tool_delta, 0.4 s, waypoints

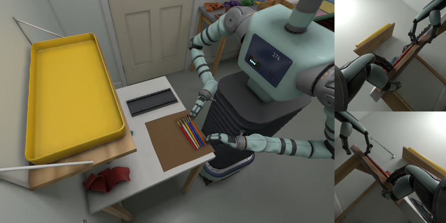R 159 717 501, -41 71 -57, -41 -70 -58, 27, tips 13 22 103, 18 58 104, 3 65 104. L 223 717 356, -70 71 7, 71 70 -7, 39, tips 13 -13 104, 18 -64 105, 4 -65 105. Base. Camera 709, 2 80 59, 100 -3 0

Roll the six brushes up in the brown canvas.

R499506500500500500481t501512498i499490499m500491500 L499494500500500500489t500493500i500507500m500505500
